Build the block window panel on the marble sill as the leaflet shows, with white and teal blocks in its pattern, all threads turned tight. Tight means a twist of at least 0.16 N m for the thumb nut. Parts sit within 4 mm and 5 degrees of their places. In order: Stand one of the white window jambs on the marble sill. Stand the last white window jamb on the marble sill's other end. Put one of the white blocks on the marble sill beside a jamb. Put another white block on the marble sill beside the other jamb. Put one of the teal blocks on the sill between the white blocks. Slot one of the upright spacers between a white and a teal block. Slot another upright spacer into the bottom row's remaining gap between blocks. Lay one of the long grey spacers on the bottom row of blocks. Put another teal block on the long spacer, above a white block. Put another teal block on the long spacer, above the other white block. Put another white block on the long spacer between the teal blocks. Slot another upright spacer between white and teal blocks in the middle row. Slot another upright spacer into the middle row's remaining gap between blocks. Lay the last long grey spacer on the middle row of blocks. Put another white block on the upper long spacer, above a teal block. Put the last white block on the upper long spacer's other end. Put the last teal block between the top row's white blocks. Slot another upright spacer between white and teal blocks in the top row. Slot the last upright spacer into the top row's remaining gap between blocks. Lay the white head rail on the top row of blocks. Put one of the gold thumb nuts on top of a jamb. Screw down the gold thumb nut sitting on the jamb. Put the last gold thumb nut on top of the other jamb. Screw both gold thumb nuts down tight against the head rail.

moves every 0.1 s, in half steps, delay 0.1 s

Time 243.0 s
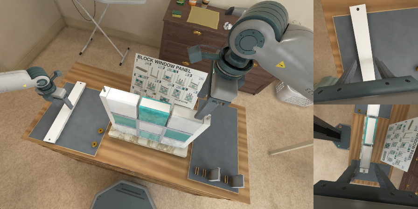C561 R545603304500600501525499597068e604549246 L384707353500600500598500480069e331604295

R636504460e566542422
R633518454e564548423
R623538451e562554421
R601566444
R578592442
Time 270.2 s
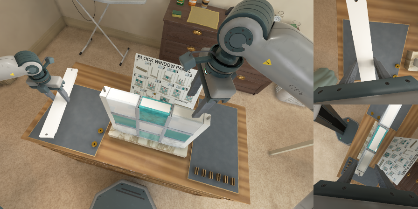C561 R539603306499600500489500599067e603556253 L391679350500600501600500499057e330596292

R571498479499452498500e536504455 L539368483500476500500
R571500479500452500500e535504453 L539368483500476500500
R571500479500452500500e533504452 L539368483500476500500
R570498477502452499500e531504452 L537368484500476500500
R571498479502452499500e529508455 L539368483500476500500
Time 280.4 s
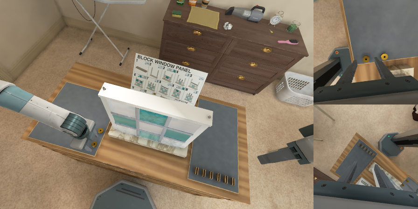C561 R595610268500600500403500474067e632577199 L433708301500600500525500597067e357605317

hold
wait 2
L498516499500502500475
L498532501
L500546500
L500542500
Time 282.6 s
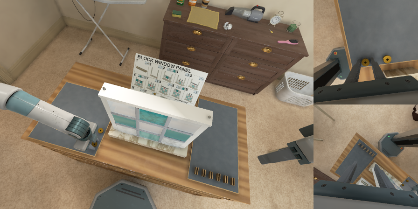C561 R595610268500600500403500474067e632577199 L433717301500600500526500597029e359611317

hold
hold
hold
L499496498
L499478498501502498500
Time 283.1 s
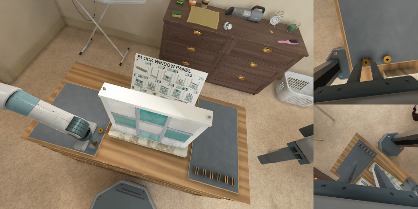C561 R595610268500600500403500474067e632577199 L433716301500600500526500597029e359611317

L500454500501506498500e493466498
L502422506500508500500e494442500
Re499496502 L508400514500512500500e498426501
L516386531500512500500e502418499
L525380547500514500500e508414500
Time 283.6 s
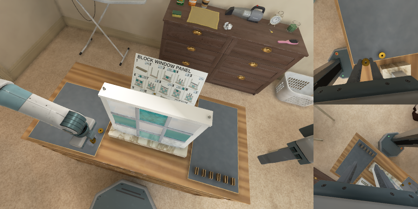C561 R595610268500600500403500474067e632576199 L434703303500600500531499595029e357603317

L528376559500514500500e514412498
L531378562498514501500
L531378562500514500500
L532378564500514500500
L532378564500514500500
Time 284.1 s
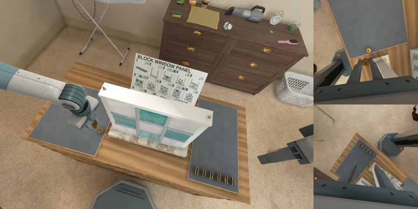C561 R595610268500600500403500474067e632576199 L440677316500600500540500591029e359585316

L532378564500514500500e529434499
L531378562500514500500e531434498
L531378562502514501500
L531378562502514499500
L532380564502516499500
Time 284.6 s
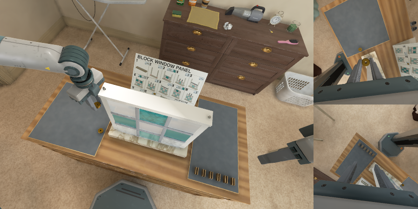C561 R595610268500600500403500474067e632576199 L447651330500600500550500587029e364571315

L532380564500516500500
L535380561500514500500e555448504
L544380555500514500500
L554382548502516499500
L573390532502518501500
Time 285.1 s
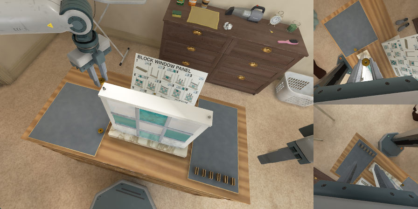C561 R595610268500600500403500474067e632576199 L456625343500600499559501580029e373560316

L589400516502520501500
L606422493502520499500e610456508
L615440473502520499500e611462504
L622462453502518499500e610468502
L623476442502516499500e612478501
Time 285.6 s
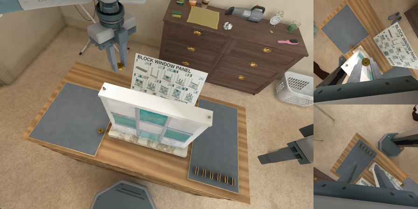C561 R596610268500600500403500474067e632576199 L477607344500600500571500571029e394550317

L621490435499514498500e610484500
L621496433499514498500e609490496
L618500431499514498500e611494491
L618500429499514498500e614494486
L620498429499514498500
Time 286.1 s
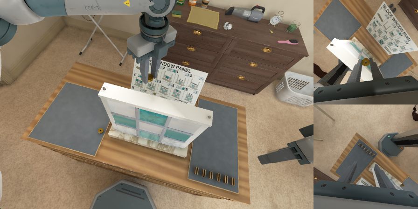C561 R595610268500600500403500474067e632576199 L504605331499600500578500563029e418546316

L620496429499514498500
L620498429500514500500
L618500431502514499500
L617502434501514498500
L610504438501512498500e612510456
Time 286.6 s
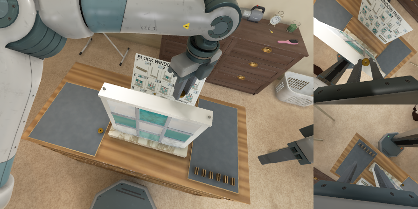C561 R596610268500600500403500474067e632576199 L531605316499600500584501554029e444545311

L597508443
L582512451
L564514462499502498500
L547512473
L525508485
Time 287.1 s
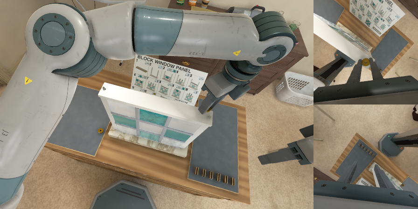C561 R596610268500600500403500474067e632576199 L551608305500600500587500550029e464548302

hold
L499500496
hold
hold
hold
hold
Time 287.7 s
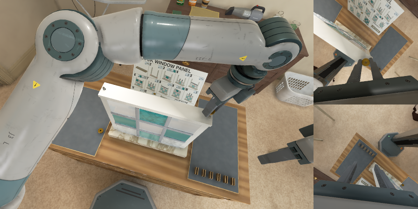C561 R595610268500600500403500474067e632576199 L553609304500600500587500550029e468549300

L504498491
L508498483
L509502481
L507506486
L502508491
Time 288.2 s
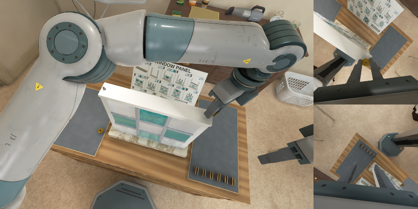C561 R595610268500600500403500474067e632576199 L555609302500600500587500550029e469549299

L497510497
L496510499
L496508499
L496508499
L497508497
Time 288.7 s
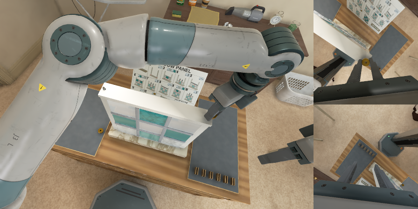C561 R595610268500600500403500474067e632576199 L555611301500600500587500550029e470550300

L497508497
L497508497500506500500
L496504499500546500500
L496502499500590500500
L496502499500624500500e509528510
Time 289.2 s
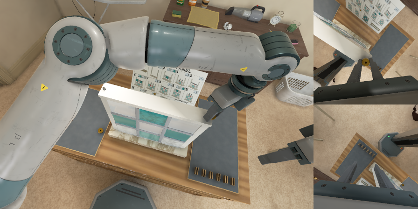C561 R595610268500600500403500474067e632576199 L555613301500600500588500548029e470552301

L498502499500638500500
L497502497502640499500
L497502497502642499500
L498502499500640500500
L496502499500634500500
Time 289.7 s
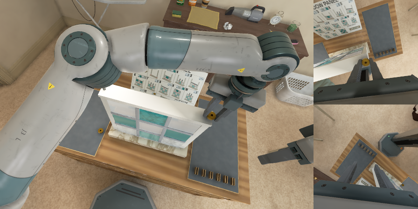C561 R595610268500600500403500474067e632576199 L555613301500600500587500451029e470557303

L498502499500594500500
L497502497500550500500
hold
hold
hold
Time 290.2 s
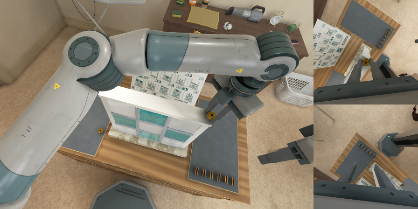C561 R595610268500600500403500474067e632576199 L555613301500600500542500409029e471561305

R498498499500500500472 L496502499500500500513
hold
hold
hold
L495494497
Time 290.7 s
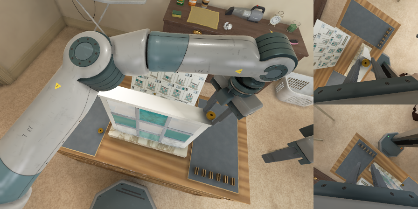C561 R596610268500600500403500474039e632576199 L555614302500600500541500409042e471561305

L497476497
R494498500 L491458498
R482496509 L466450505500490500500
R468492521500502500500 L435454513500480500500e447466518
R448488539 L399468525500468500500
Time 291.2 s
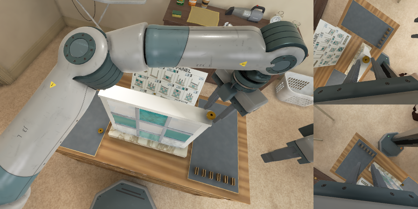C561 R595610269500600500403500474039e631576200 L553608302500600500544500410042e470559304

R431486553 L374482532500460500500
R418486563500502500500 L364494534500456500500
R411484569 L362496535500456500500
R407484572500504500500e461456595 L364496532500456500500
R406482573e453454597 L366496532498456501500
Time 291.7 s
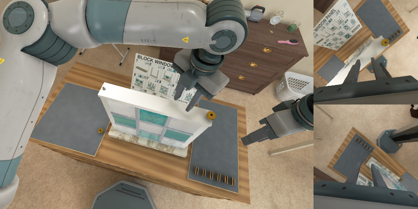C561 R579607282500600500403500476039e627569215 L527605309500600501568500427042e446553315

R406482573502504499500e449456594 L363496530498456501500
R407482572e444462594 L364496532498456501500e372494516
R415486568e446470585 L364496532499456502500
R426492557e451476573 L364496532499456502500
R448506539 L364496532501456502500
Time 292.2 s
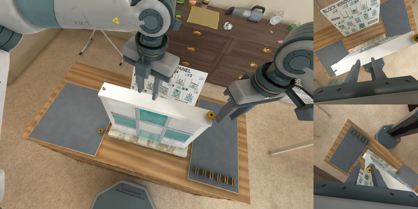C561 R560604297500600500402500478039e616559235 L498604317500600500588500453042e417551319

R468516521502502501500 L366494532500456500500
R486516508 L366496532500456500500
L366496532498456501500e379514481
R498500499500500500500 L366496532501456502500e383512473
L366496532501456502500e386516468
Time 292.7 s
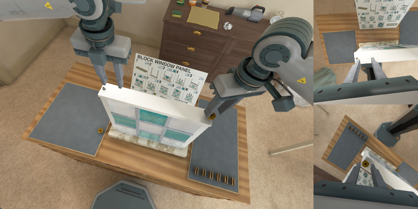C561 R555606302500600501402500479039e612558241 L469604324501600500599499485042e388553317

L371506530501456502500e392524469
L381518526500454500500e403530470
L399540519500454500500e417536475
L422564510501452502500e431542481
L449590501501454502500e448546491
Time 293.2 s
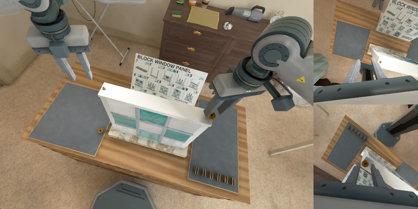C561 R555606302500600500402500479039e612558242 L443608330501600501598499519042e364558310

L471610491498454501500e467548501
L486624485500454500500e475552507
R501500498 L495632483500456500500e485554512
L499634482500456500500e491554515
L499634482500456500500e496554516
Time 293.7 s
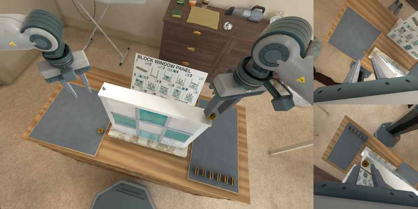C561 R555606302500600500402500479039e612558242 L438633329500600500586500551042e355569309

L499634482500456500500e498558517
L499634480500456500500e498560517
L499634480502456499500e503564518
L499634480501456498500e507566517
L499634482501456498500e511568518
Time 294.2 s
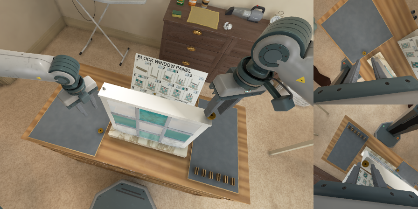C561 R555606302500600500402500479039e612558242 L438663325499600500564500577042e355581313

L499634482499456498500e511570518
L499634482500456500500e515574519
L499632482500458500500e517576516
L500624484502464499500e516572514
L499608488502470499500
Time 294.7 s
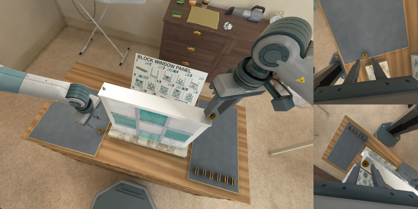C561 R555606302500600500402500479039e612558242 L438690322499600500539500592042e357596317

L500584492
L498564494
L499536496
L499514498499498498500
hold
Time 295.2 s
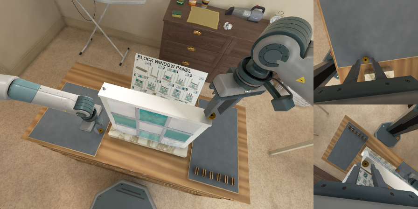C561 R555606302500600500402500479039e612558241 L438708321499600500526500597042e360607318

L499498498
hold
hold
hold
L501498498
R501498496
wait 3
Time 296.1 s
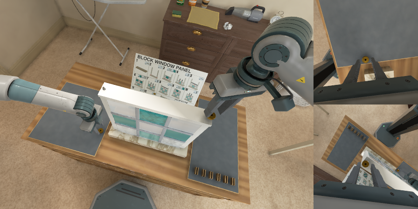C561 R555606302500600500402500479039e612558241 L438708321500600500525500597042e359608318

R501508498 L501514496
R501518498 L503528495
R501526498 L501542496501500502500
R501526498 L501542498
R499522496 L499530498
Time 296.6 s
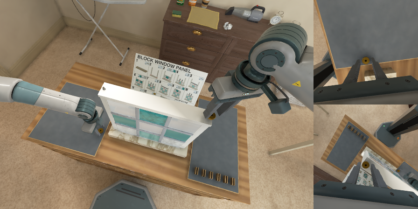C561 R555609302500600500402500479039e613560241 L438713320500600500525500597042e361610318

R499518496
R499512496
hold
hold
hold
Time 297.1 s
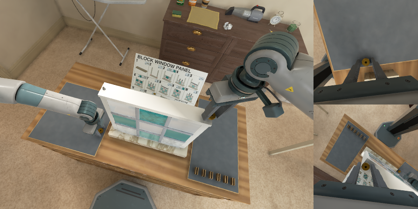C561 R555613301500600500402500479039e614562242 L438716320499600500525500597042e362613319

R499498498500544500483e496488499 L499498498502500499460
R499498498500590500500 L499498498502500499460
R499496498500624500500e491470490 L499498498500500500462
R499496496500632500500 L499496498500502500500
R499496498500634500500e489466489 L501478498500504500500e503484503
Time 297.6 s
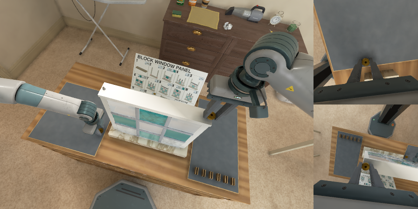C561 R555613302500600500404500529028e613559240 L438716320500600500525500597029e361613318

R499496498500636500500 L501456498500508500500e499468502
R499496498500636500500 L499426498500514500500e494452500
R499496496500634500500 L499404498500520500500e486444495
R499496496500634500500 L497384497500524500500e481432491
R499496496500634500500 L497372497500526500500e482428488
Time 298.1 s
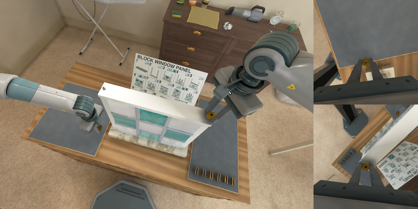C561 R555613302500600500473500596028e611552237 L438704320500600501534499594029e360606318

R499496496500634500500 L495366495498526501500e484426486
R499496496500634500500 L497364495498526501500e483424484
R499496498500634500500 L495364495498526501500e485424481
R499496498500636500500 L495366495501528502500
R499496498500636500500e477460490 L495364495501528502500
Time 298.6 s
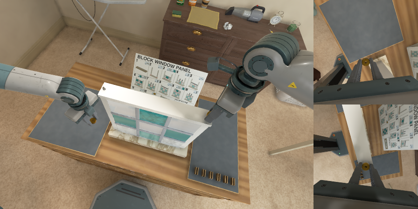C561 R555613302500600500567500574028e607544234 L437675320500600500552500585029e355589314

R501496496500636500500 L497364495501528502500
R501496496500634500500 L497364495500526500500
R499496496500634500500e468456488 L495366495500526500500
R499496498500634500500 L495366495498526501500
R499496498500634500500 L495364495498528501500e503440481
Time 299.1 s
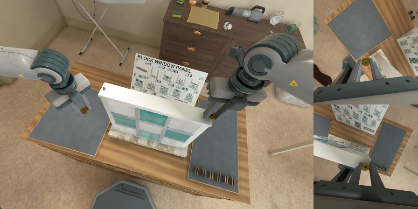C561 R555613302500600500599500483028e602536231 L436646319500600501568499573029e352576309

R499496498500634500500 L497364495500528500500e507438480
R499496498500634500500 L499366496501526502500e510440483
R501496496500630500500 L503374497501524502500e517446487
R501496496500626500500 L511382501501524502500e526450495
R501496498500624500500e467472499 L529406509500520500500e541456508
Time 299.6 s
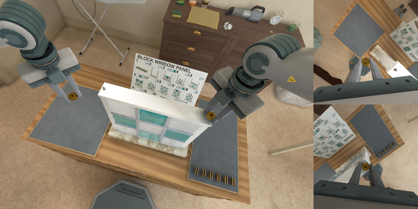C561 R555613302500600500539500408028e593525228 L436617319500600500582500558029e353563305

R499496498500624500500e483488505 L550434518500516500500e559462519
R499496498500626500500 L569464525
R501496498500628500500e465476501 L578486527
R501494498500604500500 L578500527
R499494496500562500500 L573508526
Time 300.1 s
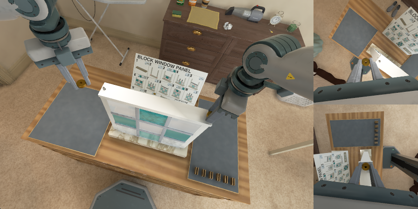C561 R555613302499600500449500414028e587519226 L448606324499600500586501550029e364555308

L564508522
L555508519
L536502511
L518500506
hold
